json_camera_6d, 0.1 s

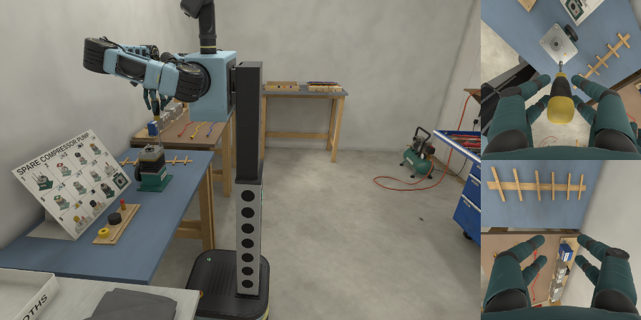R -427 -314 1508, -34 79 51, -94 -27 -21, 46, tips 18 -31 131, 19 31 131, -19 31 131, -19 -31 131. L -372 -232 1243, 1 91 42, -66 -31 69, 29, tips 18 23 131, 19 -23 131, -19 -22 131, -19 23 131. Base. Camera 667, 0 -91 -42
{"right": {"position": [-0.427, -0.314, 1.508], "rotation": [0.028, 0.554, -0.832, -0.939, -0.271, -0.212], "gripper": 0.046, "thumb": [0.018, -0.031, 0.131], "index": [0.019, 0.031, 0.131], "middle": [-0.019, 0.031, 0.131], "ring": [-0.019, -0.031, 0.131]}, "left": {"position": [-0.372, -0.232, 1.243], "rotation": [-0.755, 0.281, -0.592, -0.656, -0.312, 0.688], "gripper": 0.029, "thumb": [0.018, 0.023, 0.131], "index": [0.019, -0.023, 0.131], "middle": [-0.019, -0.022, 0.131], "ring": [-0.019, 0.023, 0.131]}, "base": [0.000, 0.000, 0.000]}

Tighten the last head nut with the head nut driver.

{"right": {"position": [-0.427, -0.314, 1.508], "rotation": [0.028, 0.554, -0.832, -0.939, -0.271, -0.212], "gripper": 0.046, "thumb": [0.018, -0.031, 0.131], "index": [0.019, 0.031, 0.131], "middle": [-0.019, 0.031, 0.131], "ring": [-0.019, -0.031, 0.131]}, "left": {"position": [-0.372, -0.234, 1.242], "rotation": [-0.276, 0.406, -0.871, -0.961, -0.110, 0.253], "gripper": 0.029, "thumb": [0.018, 0.023, 0.131], "index": [0.019, -0.023, 0.131], "middle": [-0.019, -0.022, 0.132], "ring": [-0.019, 0.023, 0.131]}, "base": [0.000, 0.000, 0.000]}
